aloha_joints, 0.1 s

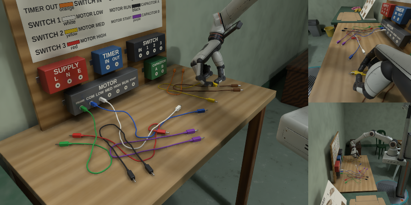R joints 8 65 62 0 106 -130, 598 37 51, -52 1 -86, 5 100 -2, 0, tips 25 51 154, 26 79 157, 9 64 89, -14 61 80, -31 59 72. Torso joints 576. Base. Camera -145 654 497, 79 -37 -48, -44 -90 -4
[0.144, 1.126, 1.089, -0.007, 1.845, -2.269, 0.00, 0.025, 0.051, 0.154, 0.026, 0.079, 0.157, 0.009, 0.064, 0.089, -0.014, 0.061, 0.080, -0.031, 0.059, 0.072, 0.576, 0.000, 0.000, 0.000]

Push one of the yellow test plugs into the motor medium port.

[0.146, 1.051, 1.195, 0.124, 1.722, -2.114, 0.00, 0.027, 0.069, 0.146, 0.030, 0.062, 0.147, 0.009, 0.063, 0.089, -0.015, 0.061, 0.080, -0.030, 0.059, 0.073, 0.576, 0.000, 0.000, 0.000]
